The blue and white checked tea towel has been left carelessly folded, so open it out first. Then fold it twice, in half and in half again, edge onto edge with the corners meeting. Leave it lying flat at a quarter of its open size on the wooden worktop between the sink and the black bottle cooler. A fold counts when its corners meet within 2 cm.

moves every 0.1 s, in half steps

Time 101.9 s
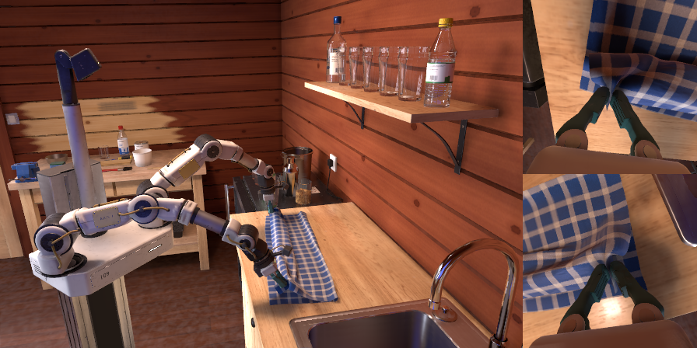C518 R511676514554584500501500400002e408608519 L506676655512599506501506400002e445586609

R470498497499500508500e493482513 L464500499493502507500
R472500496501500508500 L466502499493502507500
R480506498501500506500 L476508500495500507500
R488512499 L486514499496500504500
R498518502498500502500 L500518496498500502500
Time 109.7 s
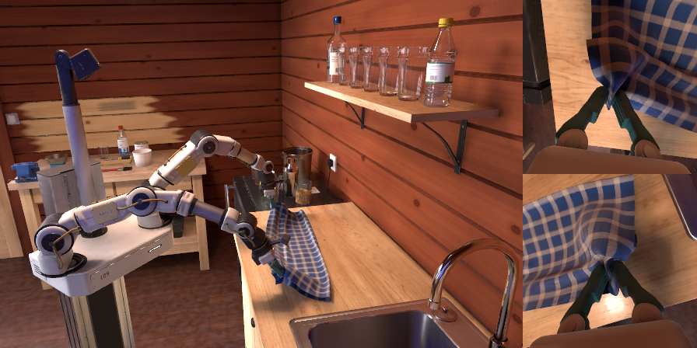C518 R510669520553585502501502400003e407604522 L509669651518598510501510401005e443581605

R536412499502500480500 L540414499509500483500
R538416501502500476500 L544418498508500481500
R540420499501500470500 L548420500508500481500
R540426499501500464500 L550426498508500481500
R540432499501500462500 L550432500508500481500
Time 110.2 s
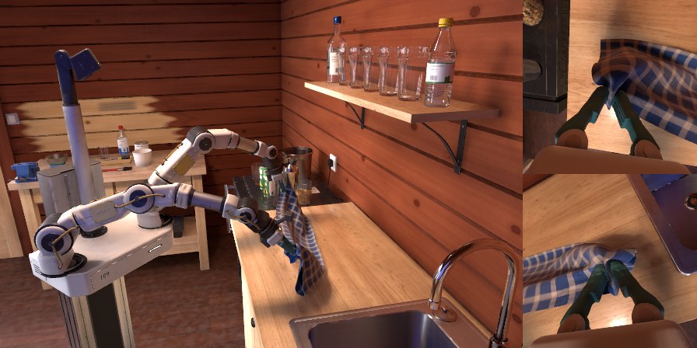C518 R521648520572569504502504400003e406601521 L522648651533593518503518402005e440577602

R540438499500500460500 L550438500506500481500
R538444499501500462500 L548444500506500481500
R532454499501500464500 L542454498505500484500
R524466500501500470500 L534464497505500488500
R516476499500500478500 L522476498503500492500
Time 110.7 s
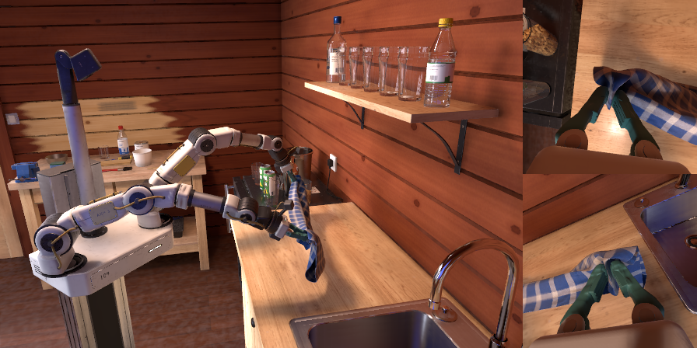C518 R530637520589546504502504400003e406601519 L534637651545587522505522403005e442578601

R508484499501500486500 L512484499503500494500
hold
hold
hold
R496498498
